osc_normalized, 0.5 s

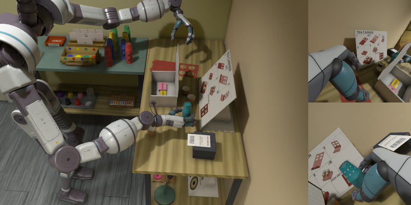R 773 30 78, 47 81 -34, 86 -50 0, 62, tips 22 17 153, 30 100 154, 5 100 154. L 700 557 213, -22 -67 -71, -95 31 0, 78, tips 22 -9 153, 30 -107 155, 6 -107 154. Base. Camera 737 -1114 1279, -9 71 -70, 99 12 0

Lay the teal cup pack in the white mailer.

[0.000, 0.000, 0.000, 0.000, 0.000, 0.000, 0.20, 0.001, 0.022, 0.000, 0.000, -0.047, 0.000, 0.000, -0.047, 0.000, 0.000, 0.000, 0.000, 0.000, 0.000, 0.000, -0.32, 0.000, 0.000, 0.000, 0.000, 0.000, 0.000, 0.000, 0.000, 0.000, 0.000, 0.000, 0.000]
